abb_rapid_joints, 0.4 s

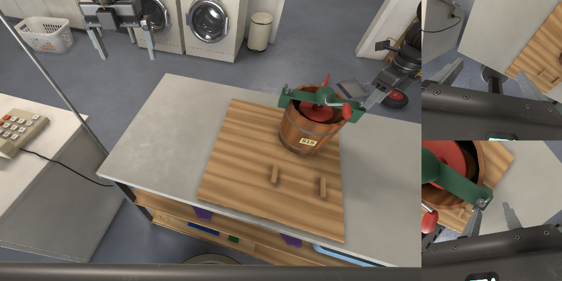R joints 114 42 -134 70 -69 25 -95, 588 -487 246, 1 0 -100, 52 -85 0, 43. L joints 128 15 -128 79 -72 40 148, 593 210 396, 0 0 -100, 0 -100 0, 110. Torso joints 781. Camera 122 -1 687, 58 1 -81, 1 -100 0
T_ROB_R: MoveAbsJ [113.5,42.1,-133.6,70.5,-69.4,25.0,-94.8], vmax, fine, tool0;
T_ROB_R: g_MoveTo 43.3;
T_ROB_L: MoveAbsJ [127.7,15.1,-127.7,79.2,-71.7,40.4,148.3], vmax, fine, tool0;
T_ROB_L: g_MoveTo 110.0;
Set_torso [781.1];

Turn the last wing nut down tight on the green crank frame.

T_ROB_R: MoveAbsJ [109.0,33.8,-134.5,56.4,-70.0,31.4,-106.0], vmax, fine, tool0;
T_ROB_R: g_MoveTo 43.8;
T_ROB_L: MoveAbsJ [127.7,15.0,-127.7,79.1,-71.7,40.4,148.4], vmax, fine, tool0;
